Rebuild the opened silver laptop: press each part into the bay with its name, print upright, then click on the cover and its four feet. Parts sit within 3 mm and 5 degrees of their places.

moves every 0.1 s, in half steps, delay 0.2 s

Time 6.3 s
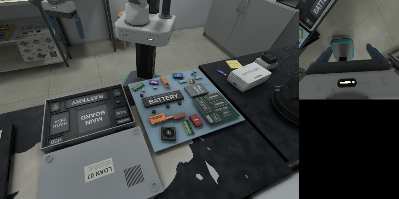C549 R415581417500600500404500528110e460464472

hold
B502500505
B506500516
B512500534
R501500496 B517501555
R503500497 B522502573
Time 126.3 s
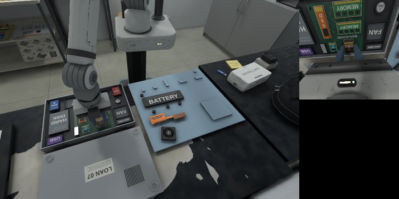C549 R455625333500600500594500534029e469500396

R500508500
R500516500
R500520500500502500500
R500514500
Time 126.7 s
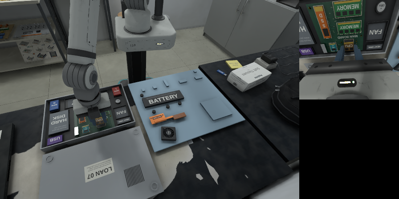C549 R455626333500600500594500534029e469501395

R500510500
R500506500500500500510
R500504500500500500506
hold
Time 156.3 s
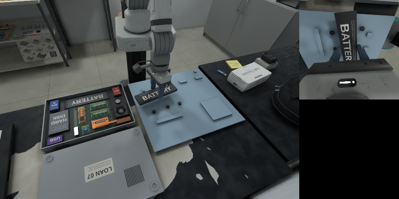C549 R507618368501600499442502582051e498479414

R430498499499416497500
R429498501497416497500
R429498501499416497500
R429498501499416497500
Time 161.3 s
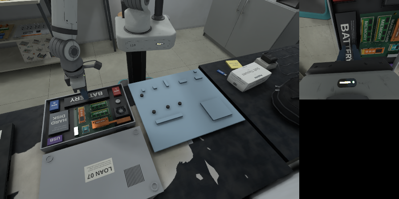C549 R432626367500600500533500406020e454488410

R500536500
R500538500
R500534500
R500536500
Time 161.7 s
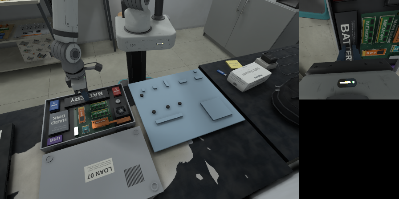C549 R432628367500600500533500406020e453490409

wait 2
R500520500
R501500498500500500513
R509474493500502500500
R522448483500508500500
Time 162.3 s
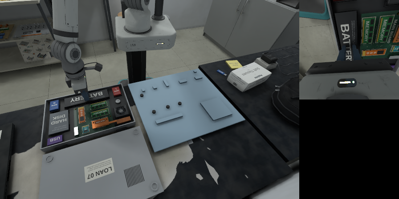C549 R433628367500600500533500406020e453490409

R551446462500522500500
R576466441500538500500
R593488431500546500500
R596496430500550500500
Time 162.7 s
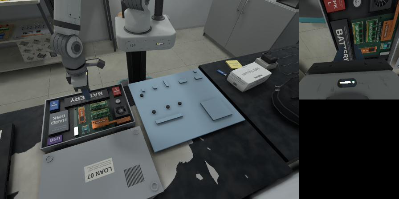C549 R444619358500600500515500401033e461486410

R596498430500552500500
R596500428501552498500
R594502427499552497500
R594500429498552499500
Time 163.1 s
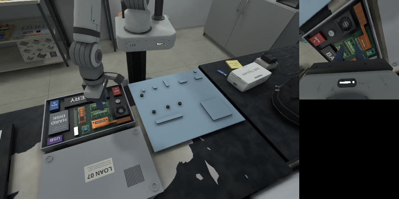C549 R463619343500600501479501402033e472489403

R593502431500552500500
R592504433500550500500
R581510439500540500500
R566512450498526499500
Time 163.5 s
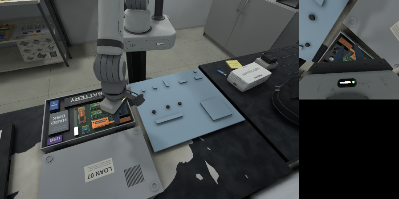C549 R480619331500600501450501413033e483496397

R543518467498514499500
R524518483
hold
R503504499
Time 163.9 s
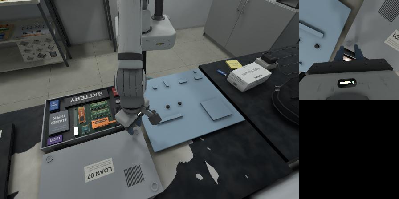C549 R490623323500600500439500421033e488502392

hold
hold
R500510500
R500520500
R500520500
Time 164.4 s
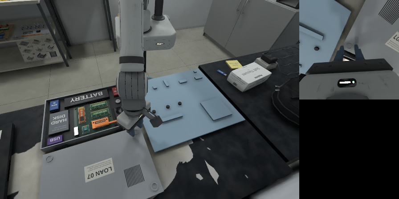C549 R490624323500600500439500421033e488503392

R500512500
R499506502
hold
hold
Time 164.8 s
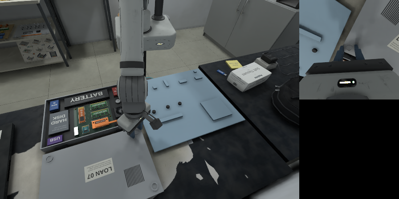C549 R490626323500600500439500420033e488505391

R500504500500500500478
hold
hold
R499502502
hold
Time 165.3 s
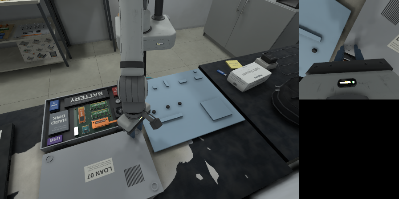C549 R490626323500600499439500420023e488505391

hold
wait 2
R499488502
R498474506
R487468527
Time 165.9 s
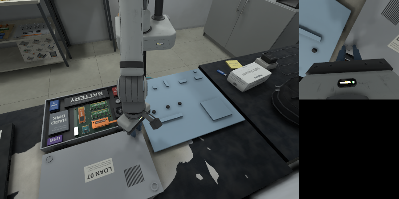C549 R490626323501600500439500420022e488504391

R475472559
R464482587
R458490599
R455498607
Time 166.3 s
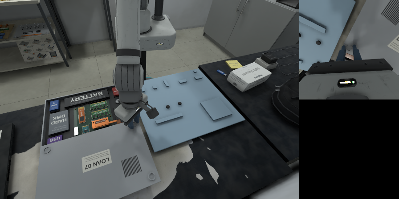C549 R486621334501600500439500420022e486495397

R454498609
R457498608
R457498608
R457500606
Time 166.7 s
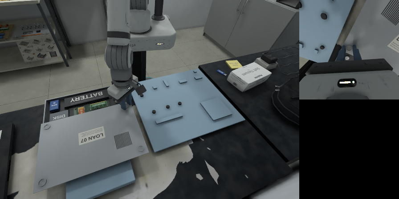C549 R477621355501600500439500420022e481485407

R456500603
R461504590
R469506576
R479510550
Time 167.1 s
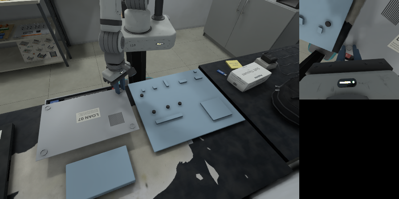C549 R468621378501600500439500421022e475479415

R487510527
R494508510
hold
hold
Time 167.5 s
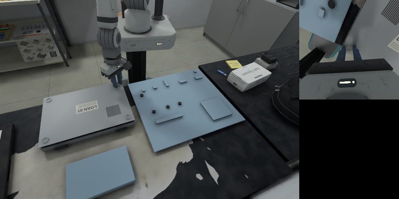C549 R466623383501600500439501421022e473478416

hold
R501502498
R501508498
R501510498
R501508498497500503500
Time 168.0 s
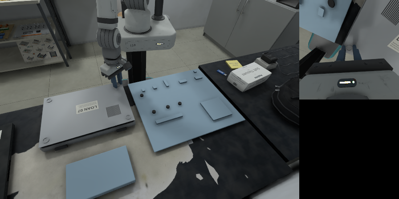C549 R466625383501600501439501421022e473479415

R501506498
R500506500500500500510
R498504499501500498508
R498504499500500500500
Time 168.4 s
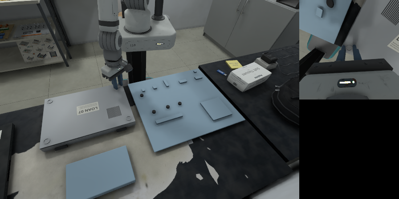C549 R466626383500600500439500421022e473480413

R500504500
R500500500
R497490497
R492478488500500500479
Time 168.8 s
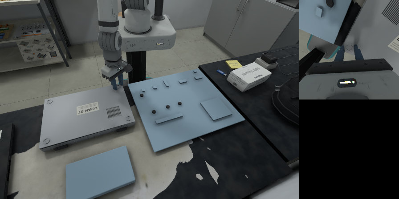C549 R466626383500600500439500421030e473480413

R471474463
R452480436
R437490418
R431496411
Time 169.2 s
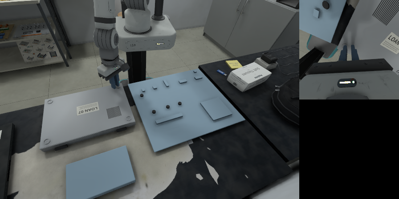C549 R461622376500600500439500420008e471479414

R430498409
R432502410
R440508421500500500500
R452510436
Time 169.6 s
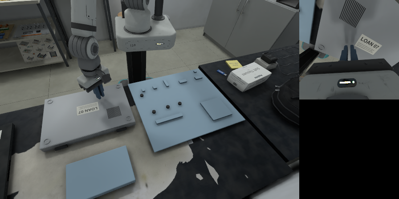C549 R447621358500600500439500421008e464487408

R467512457
R483514476
R495510492
hold
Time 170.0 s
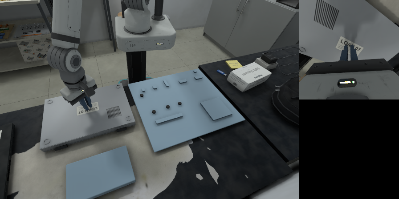C549 R439624348501600500439501420008e459494403

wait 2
R500500500
hold
R500506500
R500512500
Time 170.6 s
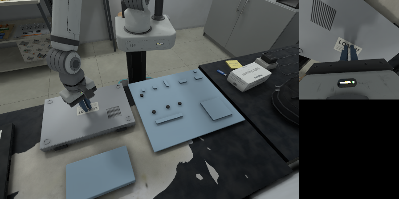C549 R439624348500600500439500420008e459494403

R500522500
R500526500
R500536500
R500544500
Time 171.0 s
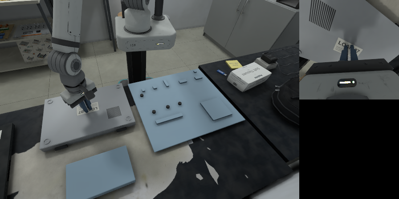C549 R439626348500600500439500420008e459495402

R500544500
hold
hold
hold
hold
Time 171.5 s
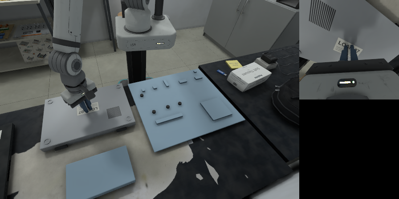C549 R439626348500600500439500420008e459496401

R500528500
R500512500
R506486500
R518462503500502500518
R551454507500504500500
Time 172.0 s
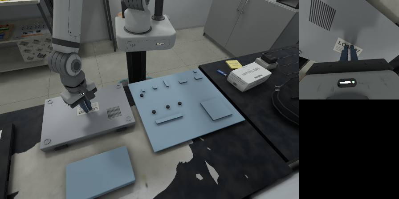C549 R440625348500600500439501421008e459495402

R583468513500506500500
R604488514500508500500
R610496514500510500500
R612498515498512499500
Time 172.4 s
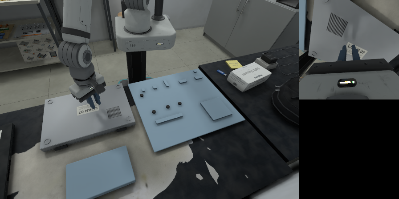C549 R457619350500600500436500423026e468488406

R612500515500512500500
R610500514501512498500
R610500514501510498500
R610500514501510498500
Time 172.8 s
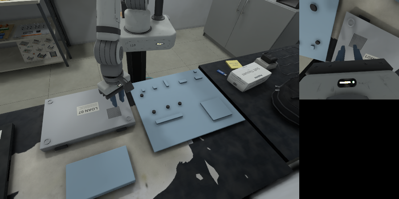C549 R479619353500600500429500429026e481485407

R611500517500512500500
R612500515500512500500
R610500514500510500500
R610500514501510498500
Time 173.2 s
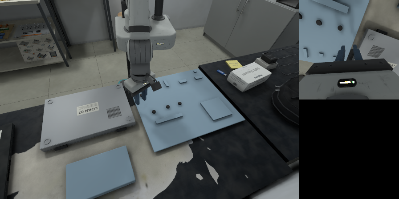C549 R499619356500600500425500434026e494484408

R610500514499512497500
R610502514499512497500
R606506515500510500500
R589514513500506500500
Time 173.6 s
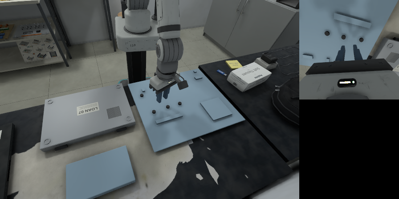C549 R524619359500600500419500441026e506485410

R571520510501504498500
R543520506
R522518504
R508512501
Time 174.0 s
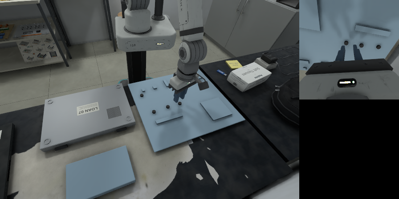C549 R537623361500600500418500443026e515488410

hold
hold
hold
R497510501
R497518501
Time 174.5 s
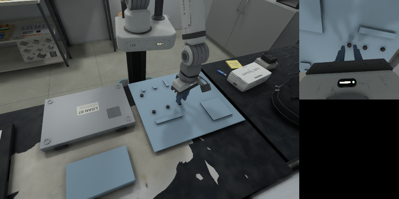C549 R537624361501600500418501443026e516489409

R498522499
R500520500
R500514500
R500508500
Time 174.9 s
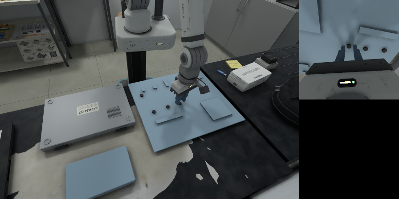C549 R537627361501600500418501443026e517492407

R500502500
hold
R499500502500500500481
hold
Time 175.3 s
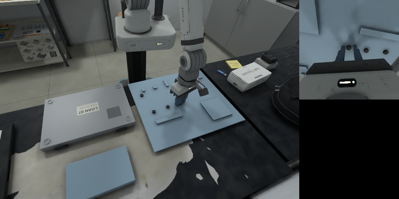C549 R537629361501600500418501443026e517492406

R500500500
hold
hold
hold
hold
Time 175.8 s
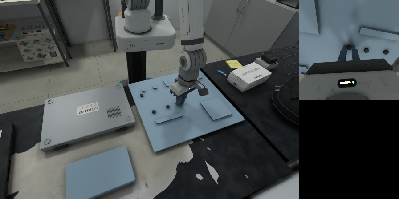C549 R537629361501600500418501443014e517492406

hold
R500484500
R497466501
R477454508
R454454514
R422468524
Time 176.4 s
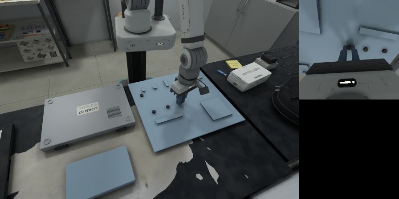C549 R536623362501600500418501443014e515488409

R401482530
R388494534
R386498534
R386500534
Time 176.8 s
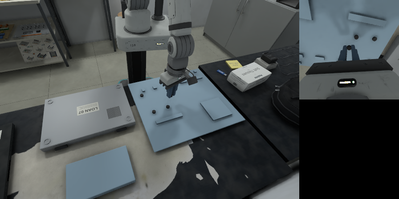C549 R520619366501600500418501443014e504481413

R388500536
R388500536
R388500534
R388500534
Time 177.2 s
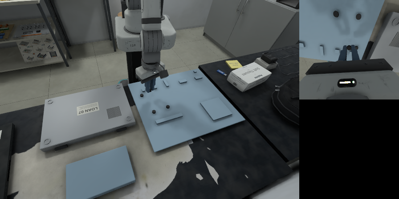C549 R497619374501600500418501443014e491477415

R391502533
R403506529
R420512523
R447516514
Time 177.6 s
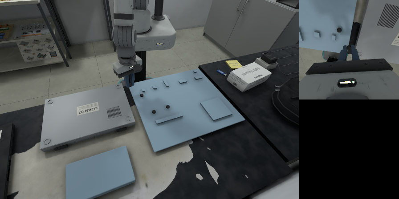C549 R473620381501600500418501443014e478476418

R471516508
R488510504
hold
hold
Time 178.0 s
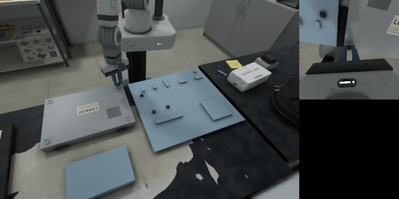C549 R466622383501600500418501443015e473478416

hold
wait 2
R502506501
R502512501
R500514500
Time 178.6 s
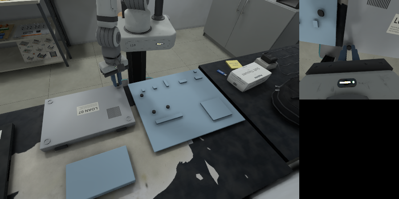C549 R466623384501600500418501443015e473478416

R500510500
R500512500
R500516500
R500522500
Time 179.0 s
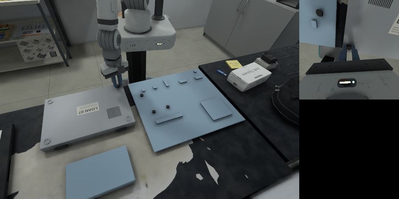C549 R466625383501600500418501443015e472479414

R500528500
R500528500
hold
hold
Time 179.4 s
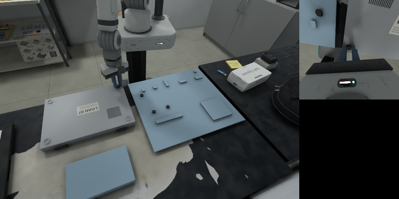C549 R466625383501600500418500443015e472480414

R500514500
R500504500
R500500500
R500498500500500500510
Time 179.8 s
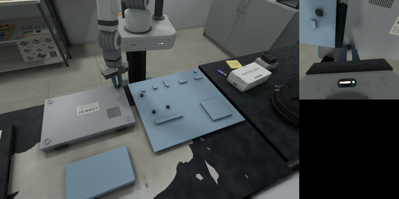C549 R466625383501600500418501443015e472480414

R500498500500500500507
hold
hold
R500496500
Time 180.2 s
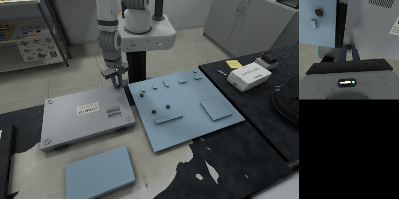C549 R466625383501600500418501443022e472480414

R503486499
R508474497500500500505
R534470485
R565474469
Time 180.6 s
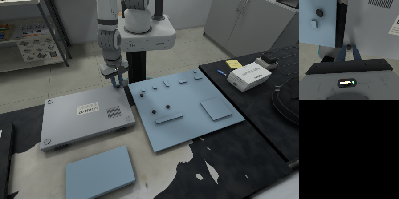C549 R466623383501600500418501443022e473478416

R591486458
R600494453
R601498453
R604500452
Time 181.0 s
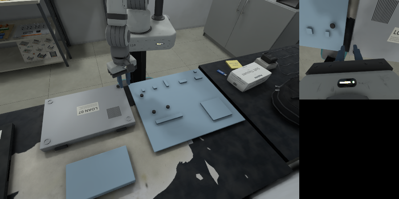C549 R480619377500600500418500443027e484477416

R604500452
R604500452
R601502453
R599506454
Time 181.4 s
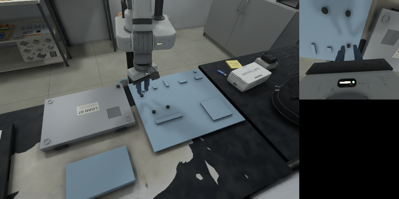C549 R503619366500600500418500443027e496481412

R586514460
R568518468
R541520482
R521518489
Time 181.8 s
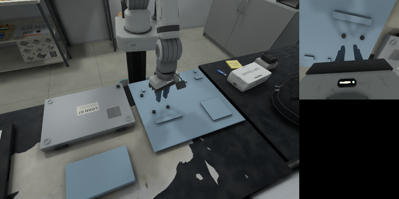C549 R519621358500600501418500443027e506487408

R506514496
hold
hold
R499498502
